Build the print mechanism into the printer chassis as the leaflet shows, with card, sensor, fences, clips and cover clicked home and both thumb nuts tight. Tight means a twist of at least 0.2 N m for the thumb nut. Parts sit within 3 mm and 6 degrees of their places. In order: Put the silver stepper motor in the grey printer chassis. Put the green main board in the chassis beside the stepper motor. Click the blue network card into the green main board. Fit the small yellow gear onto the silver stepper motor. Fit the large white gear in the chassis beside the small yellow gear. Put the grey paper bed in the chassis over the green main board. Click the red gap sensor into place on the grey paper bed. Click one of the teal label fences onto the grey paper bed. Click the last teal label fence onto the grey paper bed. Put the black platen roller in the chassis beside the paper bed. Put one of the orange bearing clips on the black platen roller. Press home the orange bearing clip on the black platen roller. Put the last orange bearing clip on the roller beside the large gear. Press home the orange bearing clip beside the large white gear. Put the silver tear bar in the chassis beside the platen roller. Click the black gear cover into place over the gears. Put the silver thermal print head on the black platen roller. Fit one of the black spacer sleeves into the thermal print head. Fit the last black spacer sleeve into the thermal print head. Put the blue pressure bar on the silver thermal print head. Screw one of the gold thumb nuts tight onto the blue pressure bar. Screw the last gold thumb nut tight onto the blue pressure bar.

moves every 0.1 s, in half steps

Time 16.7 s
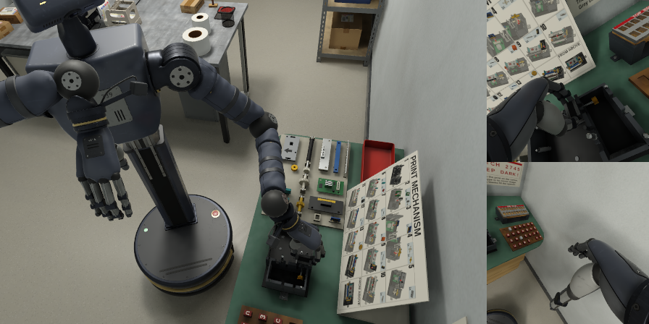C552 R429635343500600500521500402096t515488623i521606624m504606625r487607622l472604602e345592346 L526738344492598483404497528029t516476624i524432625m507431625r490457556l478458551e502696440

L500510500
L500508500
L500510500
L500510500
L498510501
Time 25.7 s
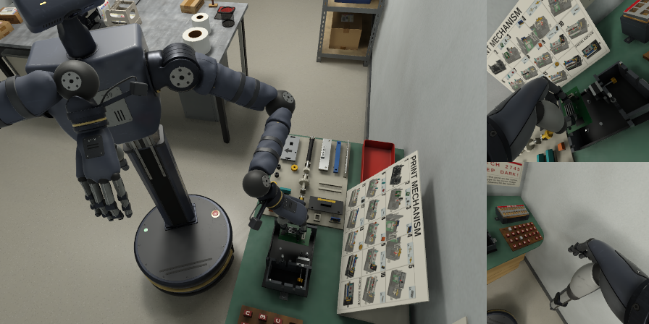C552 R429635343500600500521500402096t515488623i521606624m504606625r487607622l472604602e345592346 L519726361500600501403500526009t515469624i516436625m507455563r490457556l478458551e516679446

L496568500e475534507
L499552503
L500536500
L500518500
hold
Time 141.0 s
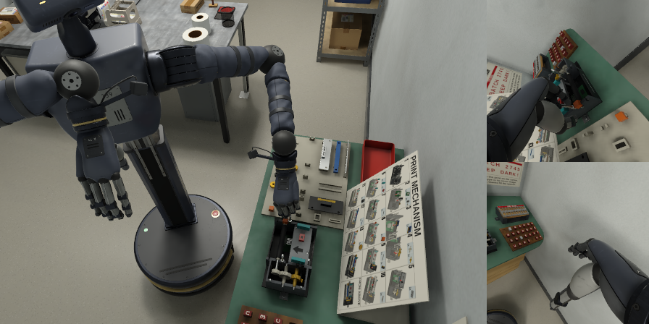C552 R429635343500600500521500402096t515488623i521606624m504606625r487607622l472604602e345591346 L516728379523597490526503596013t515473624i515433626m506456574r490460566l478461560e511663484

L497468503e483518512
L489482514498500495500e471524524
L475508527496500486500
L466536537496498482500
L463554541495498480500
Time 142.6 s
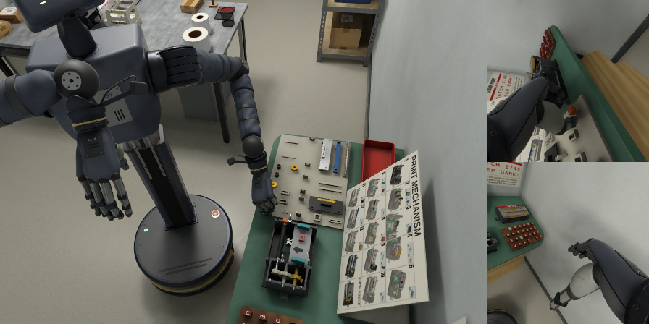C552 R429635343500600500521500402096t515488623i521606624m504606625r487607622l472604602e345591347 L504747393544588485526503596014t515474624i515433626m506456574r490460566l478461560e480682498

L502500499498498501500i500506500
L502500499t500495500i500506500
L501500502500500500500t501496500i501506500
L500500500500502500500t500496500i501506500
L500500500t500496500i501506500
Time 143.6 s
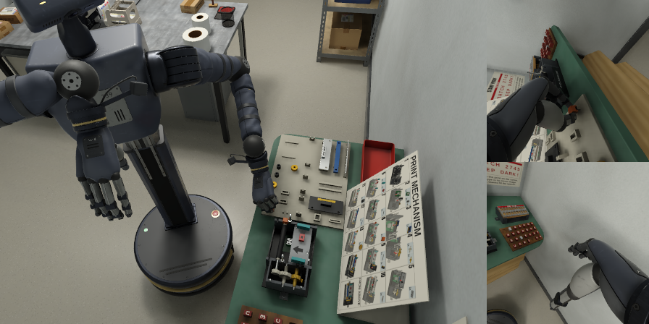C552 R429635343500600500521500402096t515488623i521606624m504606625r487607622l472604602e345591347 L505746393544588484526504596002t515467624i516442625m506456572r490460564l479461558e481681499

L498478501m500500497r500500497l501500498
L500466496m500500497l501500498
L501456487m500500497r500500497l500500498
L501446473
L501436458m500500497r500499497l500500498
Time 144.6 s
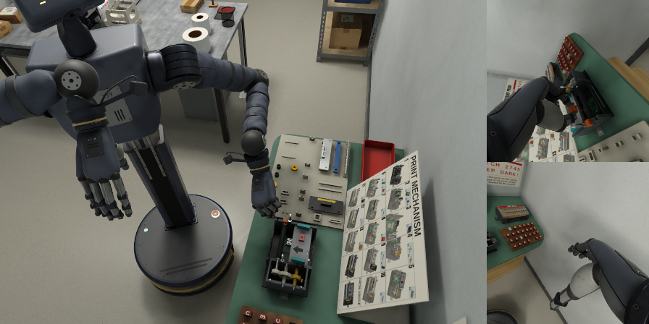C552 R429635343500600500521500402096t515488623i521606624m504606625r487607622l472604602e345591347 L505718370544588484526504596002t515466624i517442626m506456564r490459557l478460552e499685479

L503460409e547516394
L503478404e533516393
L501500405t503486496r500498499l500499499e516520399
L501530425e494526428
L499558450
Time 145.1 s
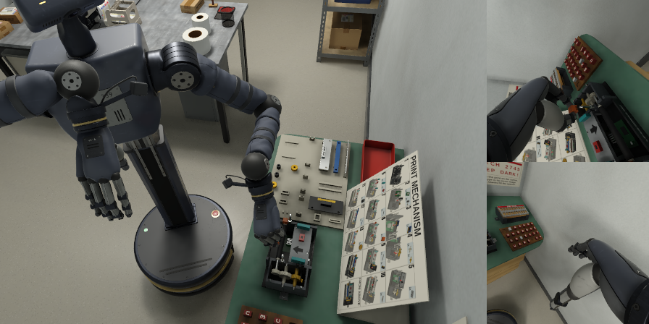C552 R429635343500600500521500402096t515488623i521606624m504606625r487607622l472604602e345591346 L506716346544588485526503597003t516467624i517442626m506455562r490457556l478458551e505690453

L497568475
L497562493
L498550501
L499536503
L500518500
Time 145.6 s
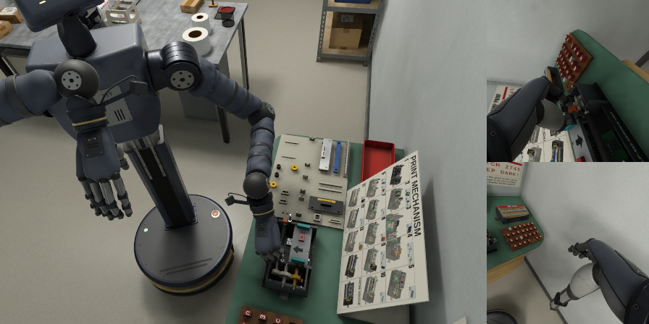C552 R429635344500600500521500402096t515488623i521606624m504606625r487607622l472604602e345591346 L506730343544588485526504596003t516467624i517442626m506455562r490457556l478458551e500695452

hold
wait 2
L500500500
L502502499500498500500
L502506499
L502508499
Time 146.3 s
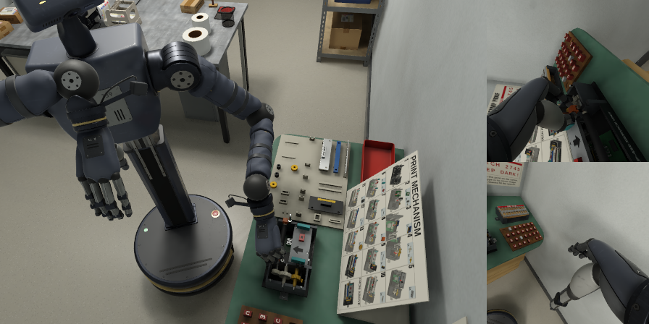C552 R429635343500600500521500402096t515488623i521606624m504606625r487607622l472604602e345591346 L506732343544588485525504597003t516467624i517442626m506455562r490457556l478458551e500696452

L500510500
L498512501
L500512500
L500510500
L500508500
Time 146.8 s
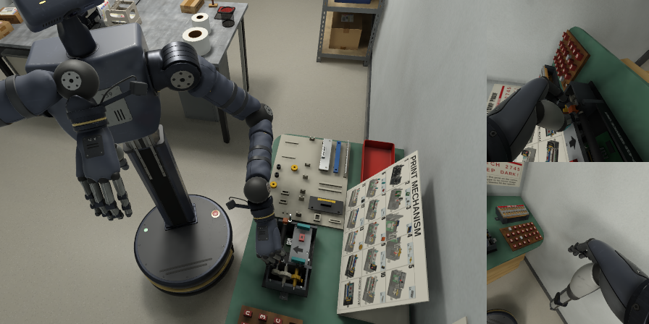C552 R429635343500600500521500402096t515488623i521606624m504606625r487607622l472604602e345591346 L506735343544588485525504597003t516466624i517442626m506455562r490457556l478458551e499697452

hold
hold
Lt503489497i501512496
L500502500500498500500t501496499i500505499
Lt500501500i500499500
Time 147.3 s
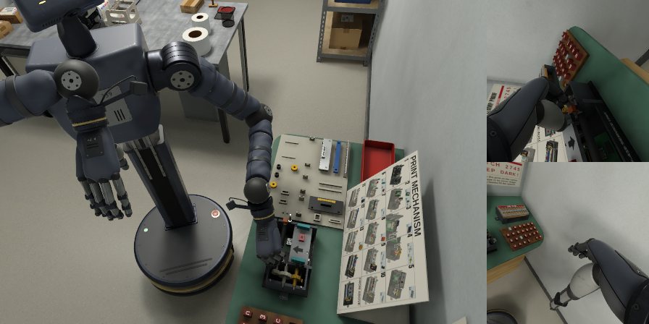C552 R429635343500600500521500402096t515488623i521606624m504606625r487607622l472604602e345591346 L506735343544588485525504597003t516467624i517442626m506455562r490457556l478458551e498697452

L498500501500500500500t499502500i500498500
L500496500500502500500t500503500i500497500
L500488500t500504500i500496500
L500478500i499495499m500500502r500501502l500501501
L501474502501500502500t500501500m500501507r500502506l501502505
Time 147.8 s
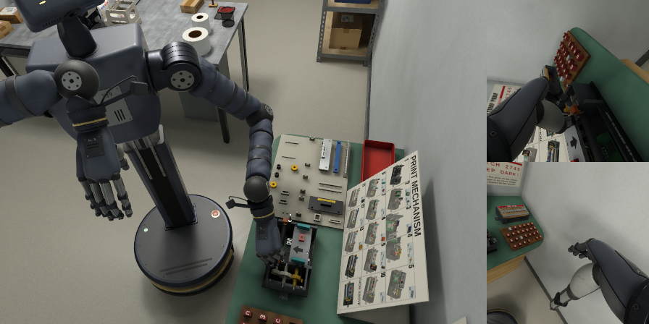C552 R429635343500600500521500402096t515488623i521606624m504606625r487607622l472604602e345591346 L506733343544588484525504597010t516471624i517437626m506455563r490457556l478458551e499696452

L505482511504500514500m500501505r500502504l500502503
L508492518508502527500i499500500m500501507r500502507l501502506
L512498521509504531500m500500505
L510500517508502527500t499500500m500500505r500501505
L507504510505500515500l500500502
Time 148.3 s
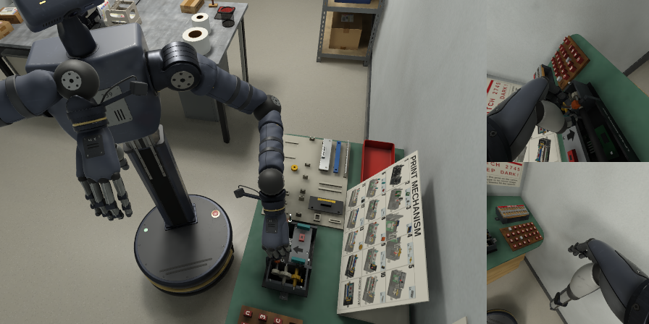C552 R429635343500600500521500402096t515488623i521606624m504606625r487607622l472604602e345591346 L508731347525596490526504596010t515471624i515435625m506457572r490460565l479461558e506689454

L502510504502500505500m500500502
L498518501
L497524499
L498532501
L500540504i499497501
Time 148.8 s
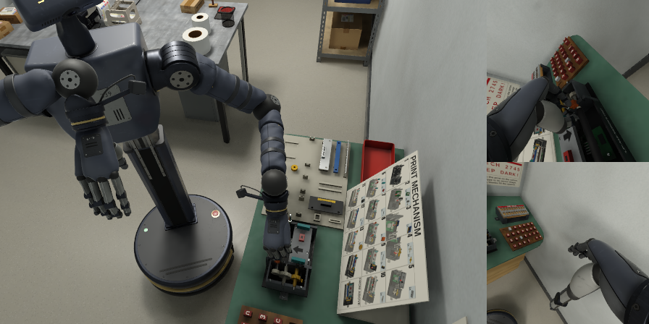C552 R428635344500600500521500402096t515488623i521606624m504606625r487607622l472604602e345591346 L507732347523597488526505596009t515471624i515438624m506457574r490460566l478461559e506690454

L500542504
L501538506i499495502
L501524506i499494502
L501508506i499493502
L500494504i499494502
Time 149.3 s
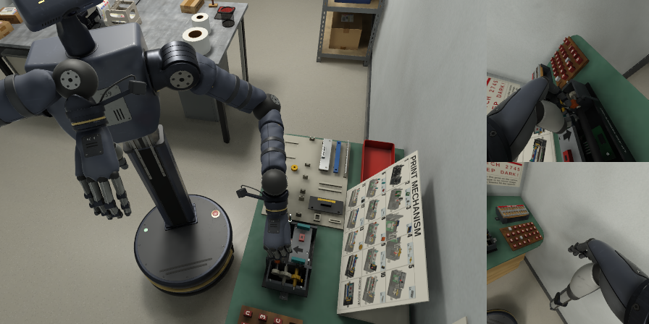C552 R428635344500600500521500402096t515488623i521606624m504606625r487607622l472604602e345591346 L508732347523597489526505596009t515471624i515437625m506457574r490460566l478461559e506690454

L499480503i499494502
L499480498i499497501
L498490501i500502499
L498498501i500504499
hold
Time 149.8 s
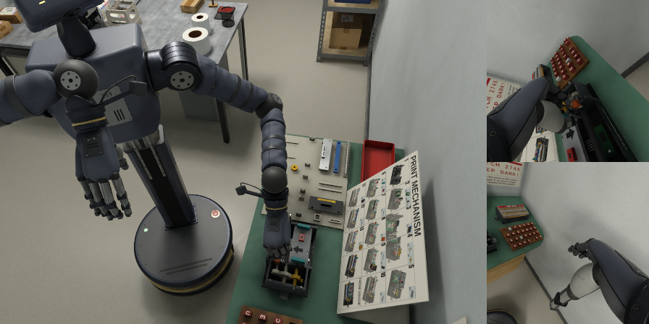C552 R428635343500600500521500402096t515488623i521606624m504606625r487607622l472604602e345591346 L507730348523597491526503596011t515471624i515433626m506456574r490460566l478461559e507688454

Li500501500
hold
Lt500501500i500498500m500500501
Lt500509502i500488502m499499512
Lt500524502i503474502m498487534
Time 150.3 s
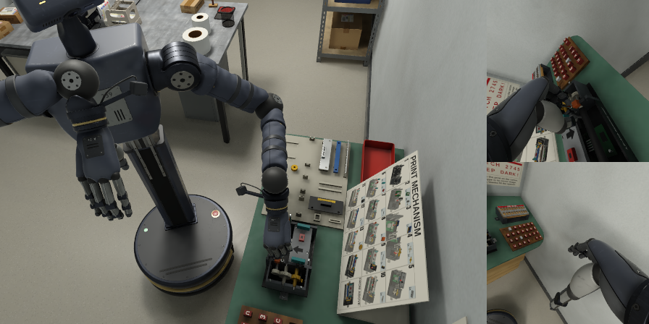C552 R429635343500600500521500402096t515488623i521606624m504606625r487607622l472604602e345591346 L508730347523597491526503597014t515473625i515432626m506457577r490460566l478461559e507688454

Lt500534500i507466499m497459547
Lt501532497i507473497m500440538
Li506484496m500454518
L506502499500500500500m502469503
L502502499t500503499
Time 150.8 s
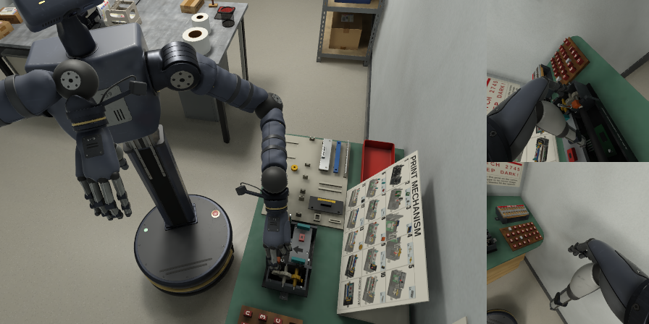C552 R428635344500600500521500402096t515488623i521606624m504606625r487607622l472604602e345591346 L507730348523597490526503596096t515511624i523397625m505402626r490460566l478461559e507688454

hold
hold
hold
hold
hold
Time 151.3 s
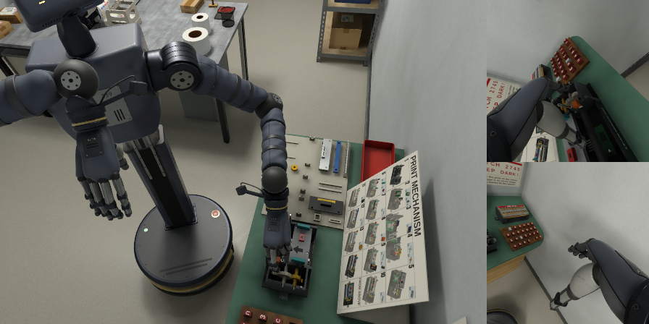C552 R428635343500600500521500402096t515488623i521606624m504606625r487607622l472604602e345591346 L507730348523597490526504596096t515512623i523397625m506394625r490460566l478461559e507688454

hold
hold
hold
hold
hold
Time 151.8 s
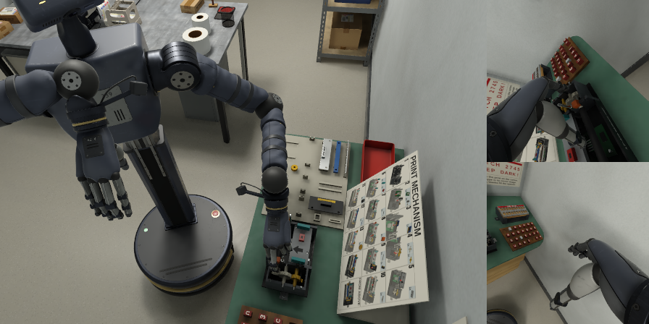C552 R429635343500600500521500402096t515488623i521606624m504606625r487607622l472604602e345591346 L508730348523597490526504596096t515512623i523397625m506394625r490460566l478461559e507688454

L501486502t500493501i500501500m500503500
L504470505500498500500t500485501i500510500m500512500e503496503
L510460513501494502500t500484501i501510500m500513500
L518456525501488502500t500487500m500512500
L531458541499480503500t500487500i500508499m500512500
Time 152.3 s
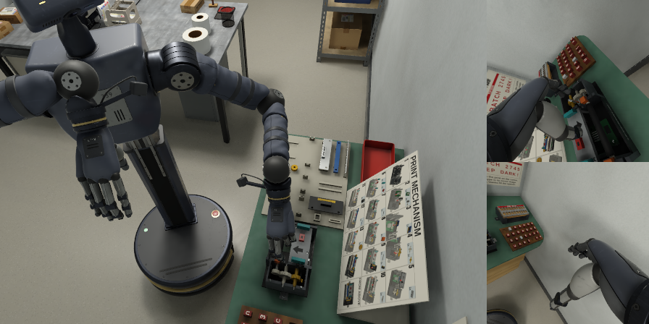C552 R429635343500600500521500402096t515488623i521606624m504606625r487607622l472604602e345591346 L511721351522597492520504598071t515495624i524408626m506408625r490460566l478461559e509686456

L542464556498474505500t499486500i500511500m500512500
L551474569500468504500t500485500i500512500m500512500
L558484575500464504500t500489500i500512500m500512500
L561494578498462505500t500491500i500512500m500512500
L562500580498462505500t500492500i500512500m500512500
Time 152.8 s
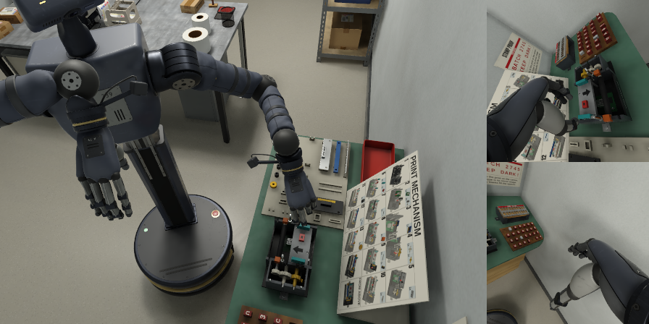C552 R429635343500600500521500402096t515488623i521606624m504606625r487607622l472604602e345591346 L524716369519598495491506599037t515478624i524425626m506426625r490460566l478461559e504684473

L560506580498462505500t500491500i500512500m500512500
L560510580498462505500t500500499i500502500m500501500
L562514580498462505500t500494498i499504499m500503499r500499499l501500499
L562518580497462503500t500499500i500502500m500501500r500499500l501500501
L560520580497462503500t500495499i500505499m500504499r500500499l501500500
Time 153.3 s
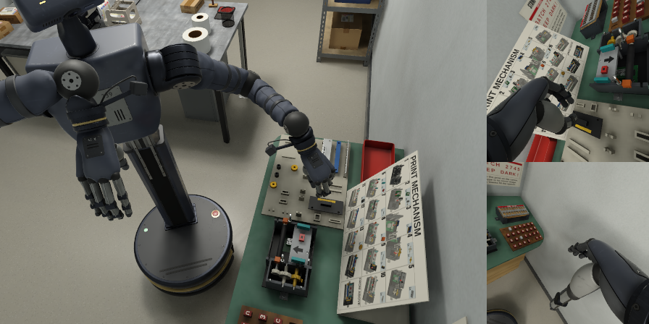C552 R429635343500600500521500402096t515488623i521606624m504606625r487607622l472604602e345591346 L540718391515599498457508590020t515470623i523435625m506435625r490459565l479461559e491688485

L559522579497462503500t501492499i500505499m500505499r500500497l500499498
L559522579497462503500t500500501i500502500m500502500r500500501l500500501
L559524579495464502500t500501500r500500501l500500501
L559528577495464502500t500496499i500503500m500502500r500500499l500500499
L557530578496464502500t500499500i500499500m500500501r500500501l500500501
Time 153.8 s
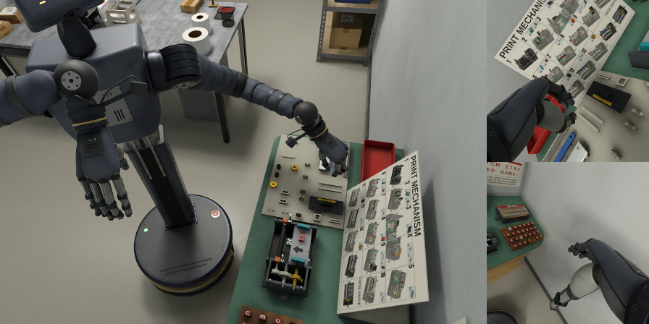C552 R429635343500600500521500402096t515488623i521606624m504606625r487607622l472604602e345591346 L556725413511599499428509569013t515467623i524439625m506438625r490460565l479461559e481691489

L556530576496464500500t500495499i500502499m500502499r500500499l500500499
L556532576496464500500t499504502i500498501m500499501r500500502l500500501
L554536572496466500500
L553536568496468500500m500499501
L545536561496472500500
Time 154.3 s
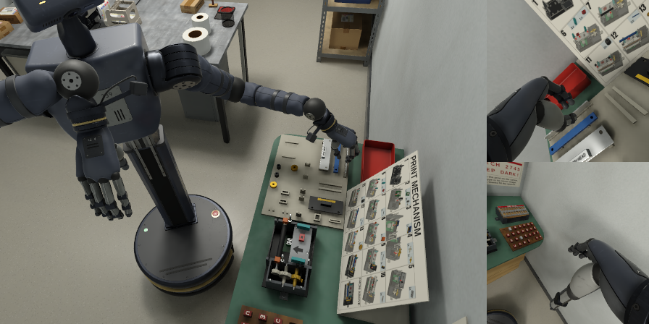C552 R429635343500600500521500402096t515488623i521606624m504606625r487607622l472604602e345591346 L573735435511599497409511539015t515468625i524438626m506438626r490460566l479461559e477695487

L536536552497476499500
L529534540497480499500
L521532528497486499500
L511528515500492500500
L505524506
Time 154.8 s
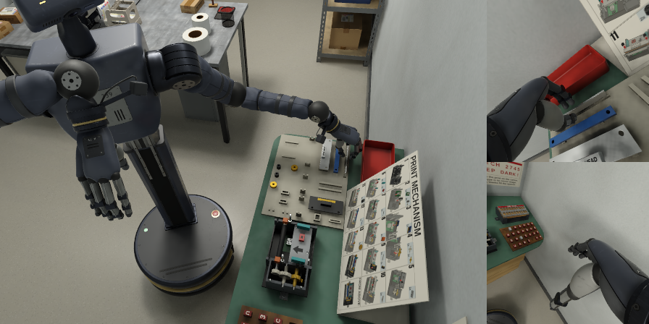C552 R429635343500600500521500402096t515488623i521606624m504606625r487607622l472604602e345591346 L579743443511599497404512526015t515468625i524438626m506438626r490460566l479461559e477697484

hold
L499504498
hold
hold
L500498500t500494500i500506500m500505500
L499498503t500493500
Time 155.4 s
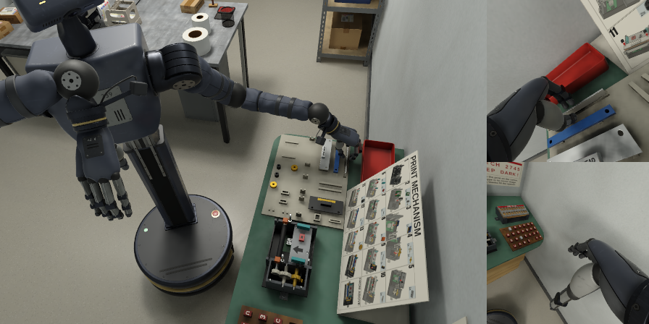C552 R429635343500600500521500402096t515488623i521606624m504606625r487607622l472604602e345591346 L579745443511599497404512526015t515468625i524438626m506438626r490460566l479461559e477698483

L499498503499500498500t500493500i500507500m500506500
Lt500494499i500507499m500506499
Lt500495500i500506500m500506500
Lt501495499i500503499m500501499
Lt501488496i499505498m500503498r500500498l500500499
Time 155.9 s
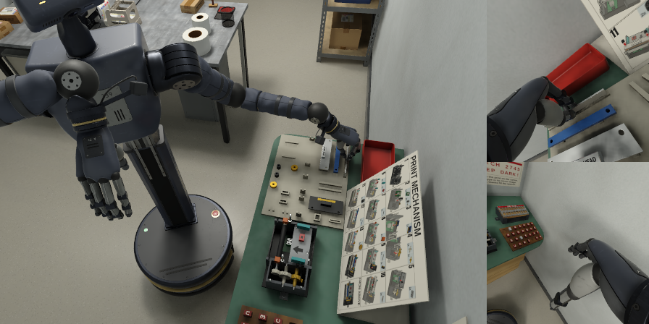C552 R429635343500600500521500402096t515488623i521606624m504606625r487607622l472604602e345591346 L579745443512599497404513526000t515461625i524446627m506446626r490460566l479461559e476698483

Lt502481492i497508495m499506495r500500497l501500497
L500500500t503479491i498508496m499507496
Lt503478491i498510495m499509496r500500497
L500494500t503480492i498512495r500500497l501500498
L500490500l500500498
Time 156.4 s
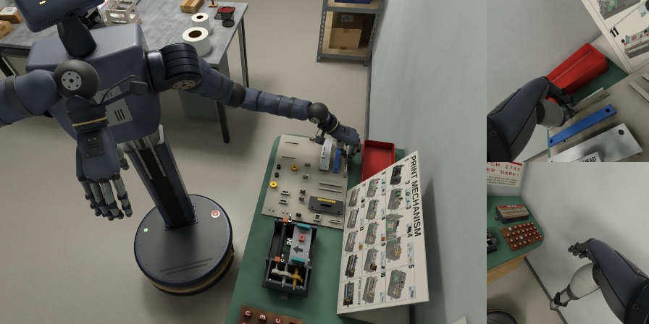C552 R429635343500600500521500402096t515488623i521606624m504606625r487607622l472604602e345591346 L579745443512599497404513526000t515459624i525447626m506446625r490460562l479461556e476698483

L500484500r500500497l500500498
L498478496r500500497l500500498
L491468489
L479462477r500499497l500499498
L462458460
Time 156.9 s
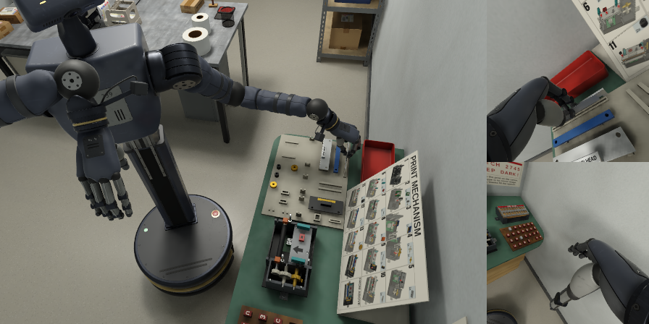C552 R429635343500600500521500402096t515488623i521606624m504606625r487607622l472604602e345591346 L577738441512599497404513526000t515459624i525447626m506446625r491460558l479460553e476697484

L449458444
L438458431
L433460425r499499499l500499499
L431464424
L430466422
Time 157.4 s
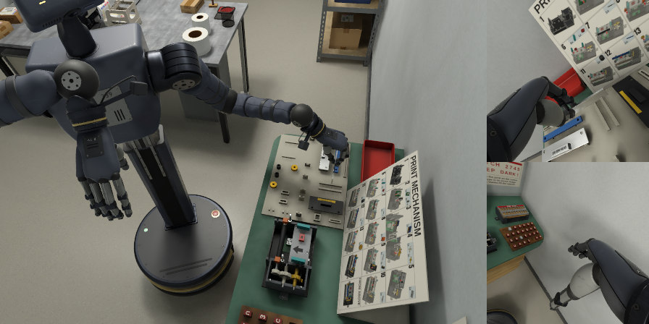C552 R429635343500600500521500402096t515488623i521606624m504606625r487607622l472604602e345591346 L562728424513599497404513526000t515459624i525447626m506446625r490459557l478459551e470703479

L427468421r500498499
L427472421
L429474420
L428476418
L426480419e501518449
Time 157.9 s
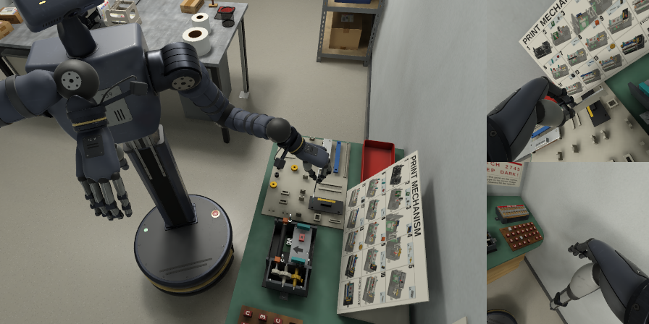C552 R429635343500600500521500402096t515488623i521606624m504606625r487607622l472604602e345591346 L542720403513599497404513526000t515459624i525447626m506446625r490457556l478459551e468709467

L426484419e502516446
L426488419
L426492419
L426496419
L426504419
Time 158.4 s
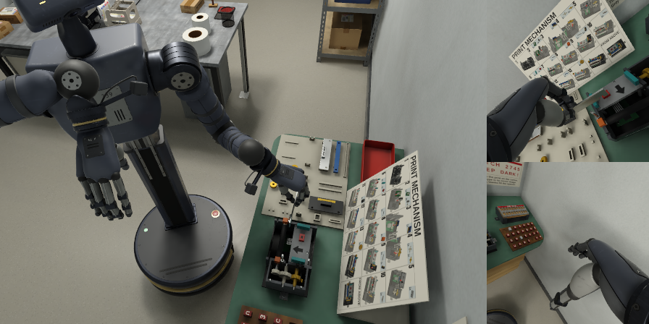C552 R429635343500600500521500402096t515488623i521606624m504606625r487607622l472604602e345591346 L520716378513599497404513526000t515459624i525447626m506446625r490457556l478459551e466713451

L430516422e495506450
L437530427e506500464
L454542446i496512495e497500479
L467550466e496500495
L481546482e501500508
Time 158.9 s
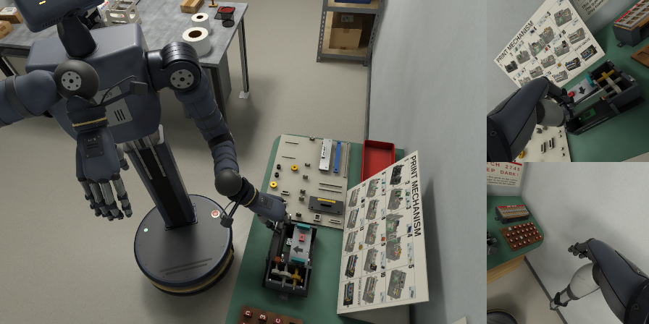C552 R429635343500600500521500402096t515488623i521606624m504606625r487607622l472604602e345591346 L505725361512599497404513526000t515459624i525448626m506446625r490457556l478459551e464714442

L493536494e513498514
L500520500e512496512
hold
L500500500
hold
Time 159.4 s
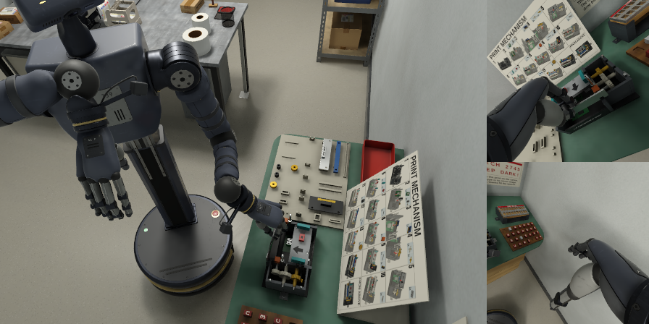C552 R429635343500600500521500402096t515488623i521606624m504606625r487607622l472604602e345591346 L505730360512599497404513526000t515459624i525448626m506446625r490457556l478459551e466714444

hold
L500500500500498500500
L501502502500496500500
L499506503500496500500
L498510501
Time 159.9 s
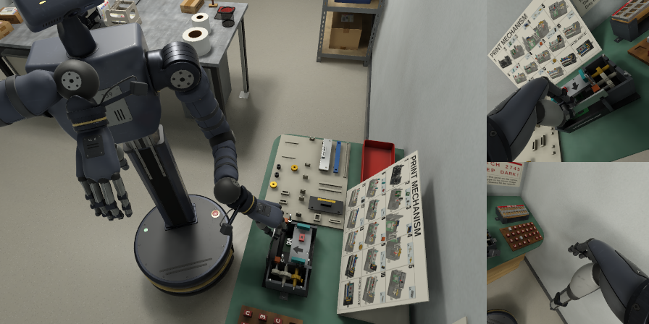C552 R429635343500600500521500402096t515488623i521606624m504606625r487607622l472604602e345591346 L505731361512599497404513524000t515459624i525448626m506446625r490457556l478459551e466714444

L500512500
L500512500
L500510500
L500510500t504479492i495513495
L498512501
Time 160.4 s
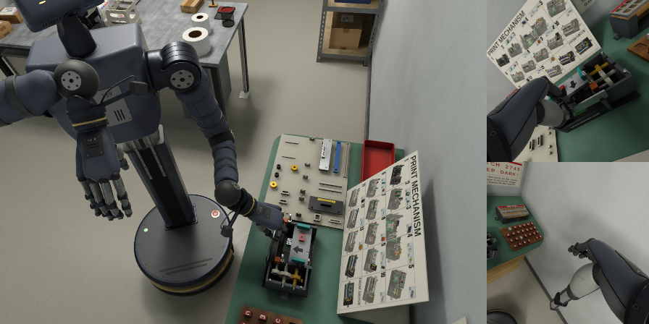C552 R429635343500600500521500402096t515488623i521606624m504606625r487607622l472604602e345591346 L505734360513599497404513524000t514459624i523447626m506446625r490457556l478459551e465714445

L498514501
L500518500i498512495
L500500500
hold
hold
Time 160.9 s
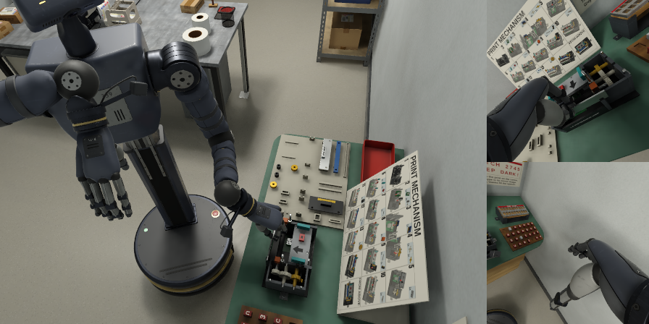C552 R429635343500600500521500402096t515488623i521606624m504606625r487607622l472604602e345591346 L505734360512599497404513524000t514459625i523448626m506446625r490457556l478459551e465714444

hold
hold
hold
L501500502
L500498500
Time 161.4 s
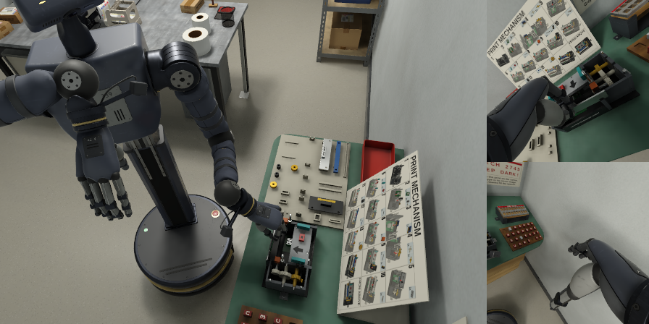C552 R429635343500600500521500402096t515488623i521606624m504606625r487607622l472604602e345591346 L505734360512599497404513524000t515459625i524447626m506446625r490457556l478459551e465714445

L500496500501498502500
L501496502500494504500
L501500502497494503500
L500506500
L500510500
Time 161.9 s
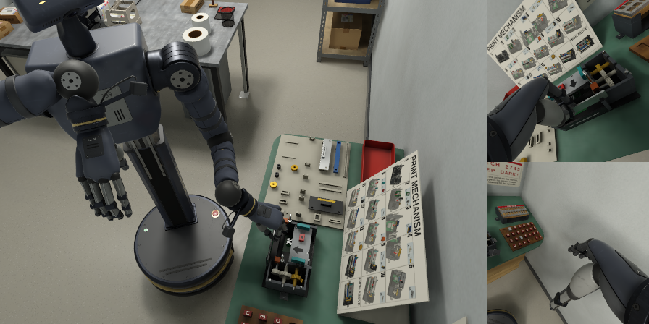C552 R429635343500600500521500402096t515488623i521606624m504606625r487607622l472604602e345591346 L505734360510599496403511521000t515459625i524447626m506446625r490457556l478459551e464714444

L500512500
L500512500
L500510500
hold
hold
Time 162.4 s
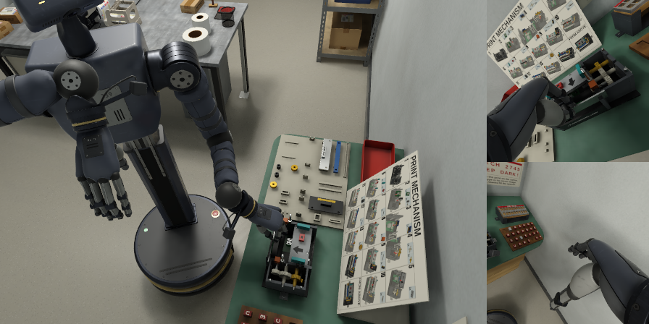C552 R428635343500600500521500402096t515488623i521606624m504606625r487607622l472604602e345591346 L505736361510599496403511521000t515459625i524447626m506446625r490457556l478459551e463714444

L500502500501500502500
hold
hold
L498502501500498500500t503485495i498509496m500506497
Lt501496499i499503499m500502499
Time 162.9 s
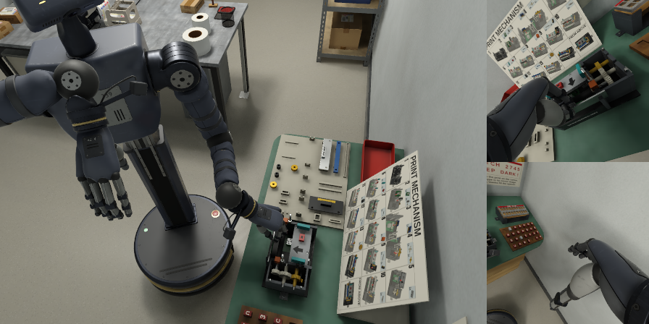C552 R429635343500600500521500402096t515488623i521606624m504606625r487607622l472604602e345591346 L505736361510599497403510520000t515459625i524447626m506446625r490457556l478459551e463714444

Lt500501500i500499500m500499500
L500502500t500502500i500498500m500498500
L500496500t500503500i500497500m500497500
L501484502500502500500t500505500i500495500m500496500
L503468501t500512500i499487500m500488500r500501502l501502503
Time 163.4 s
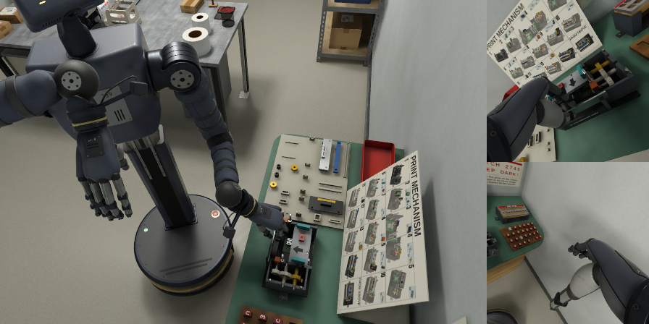C552 R429635343500600500521500402096t515488623i521606624m504606625r487607622l472604602e345591346 L505735361510599497403510520005t514463625i524443626m506442626r490457556l478459551e463714444

L506456504500506500500m500491500r500502506l500502505
L519446513500518500500i500493499r500502504l500501504
L535442524500532500500r500502506l500500502e556482536
L555452539501552502500r500501505l501500502
L571468551501568502500
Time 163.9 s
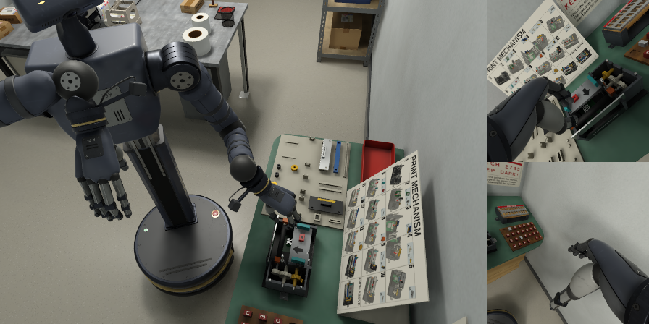C552 R428635343500600500521500402096t515488623i521606624m504606625r487607622l472604602e345591346 L514721367508600495414509550025t514473625i524433625m506433626r490460564l479461556e475710451

L576486558501578502500l500500502
L579500559501580502500r500500501l500500502
L578514557501578502500r500500501
L577524553501576502500e558412575
L576534552500572500500l500500501e550426543
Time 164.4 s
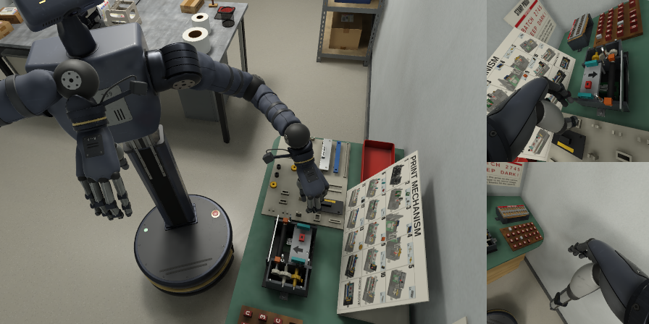C552 R429635344500600500521500402096t515488623i521606624m504606625r487607622l472604602e345591346 L532723381502600494463507593025t514474625i524433625m506433626r490460566l478461559e494688480

L573542551500568500500e549438517
L569550546500562500500e545456493
L560556541500556500500
L545558532500546500500
L531554521499532498500
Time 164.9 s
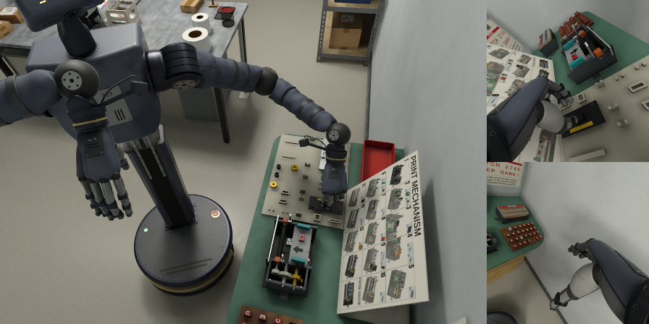C552 R429635343500600500521500402096t515488623i521606624m504606625r487607622l472604602e345591346 L550738393498600494520507598025t514474625i524433625m506433626r490460566l478461559e505679476

L516548512499520498500
L505538506
L502524504
hold
Lt501500499
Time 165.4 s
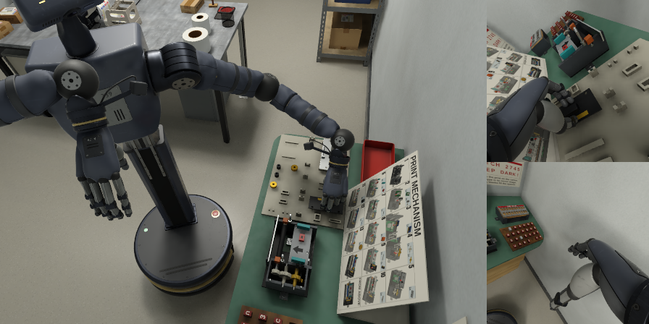C552 R429635343500600500521500402096t515488623i521606624m504606625r487607622l472604602e345591346 L552745394498600493526507596025t515474625i524433625m506433626r490460566l478461559e506682472

hold
hold
hold
Lm500501499
L499500498t500496500i500504500m500506499
